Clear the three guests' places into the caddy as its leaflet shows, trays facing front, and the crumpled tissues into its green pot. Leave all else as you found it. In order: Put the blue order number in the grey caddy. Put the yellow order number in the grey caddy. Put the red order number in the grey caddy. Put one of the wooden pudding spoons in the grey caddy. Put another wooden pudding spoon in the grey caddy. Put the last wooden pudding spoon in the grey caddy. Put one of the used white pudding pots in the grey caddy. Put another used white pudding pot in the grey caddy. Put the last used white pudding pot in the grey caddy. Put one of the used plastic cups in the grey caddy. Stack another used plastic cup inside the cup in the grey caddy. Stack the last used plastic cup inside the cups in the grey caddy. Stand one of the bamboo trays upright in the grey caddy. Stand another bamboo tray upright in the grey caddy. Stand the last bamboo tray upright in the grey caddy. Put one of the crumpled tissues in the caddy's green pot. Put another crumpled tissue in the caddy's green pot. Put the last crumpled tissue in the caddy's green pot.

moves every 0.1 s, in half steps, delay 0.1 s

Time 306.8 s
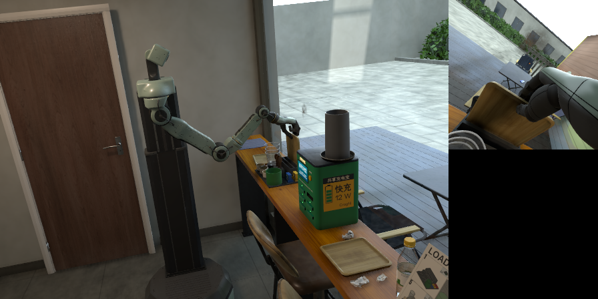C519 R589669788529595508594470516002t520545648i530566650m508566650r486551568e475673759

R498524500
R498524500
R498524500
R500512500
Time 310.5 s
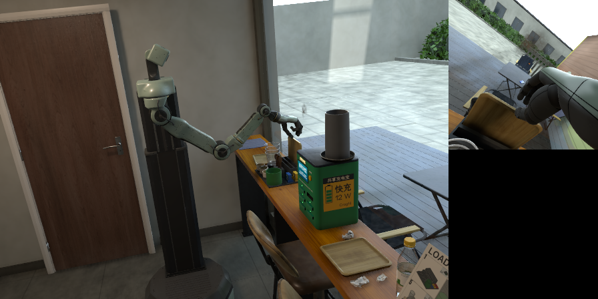C519 R590665789529595508594470516020t519537649i530576650m508576650r487549579e478670760

R459492506500502502500
R445506504498504504500
R441514506497504506500
R441518506499504506500
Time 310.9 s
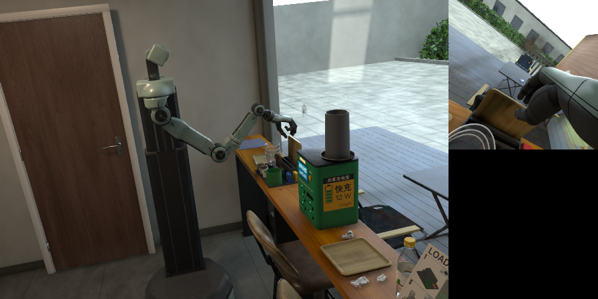C519 R580666790528596506595472514021t519536649i530576650m508576650r487549579e473675761

R449516505
R462514502498502504500
R480508502
R494502501
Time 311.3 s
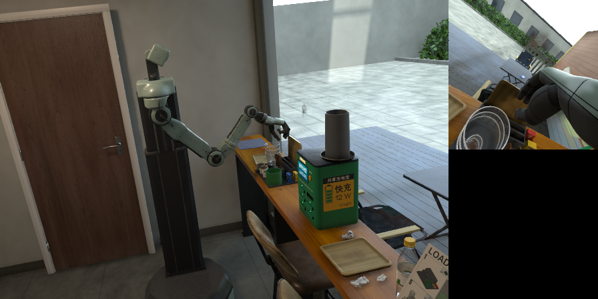C519 R571668790526596505596474512021t519536649i530576650m508577650r487549579e468680762

hold
hold
hold
B494500500
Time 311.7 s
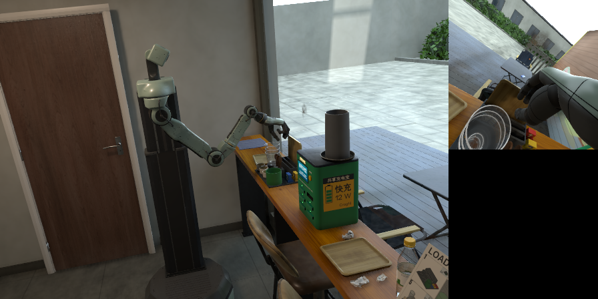C519 R571668790525597505596474512021t519536649i530576650m508577650r487549579e468679762

B484500500
B473500500
B463500500
B455500501
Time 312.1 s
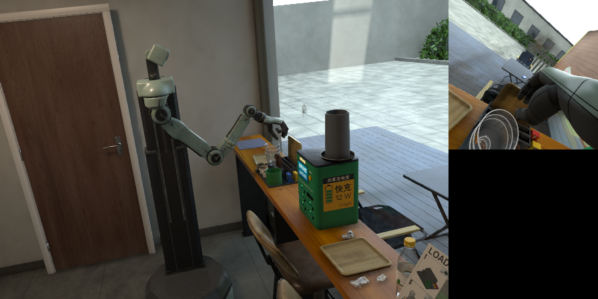C519 R569668803525597506596474512021t519536649i530576650m508577650r487549579e466679773

B449500501
B445500500
B444500500
B446500500
